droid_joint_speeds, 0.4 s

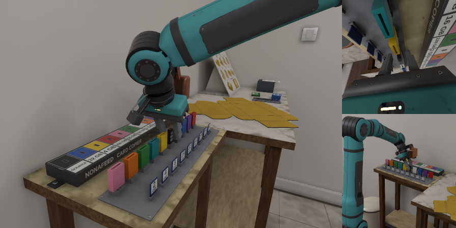R joints -11 2 112 -31 73 112, 641 -1 47, 0 -50 -87, 100 0 0, 36. Camera 415 482 258, 41 -87 -29, -90 -44 4

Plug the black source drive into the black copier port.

[0.00, 0.00, 0.00, 0.00, 0.01, 0.00, 1.00]
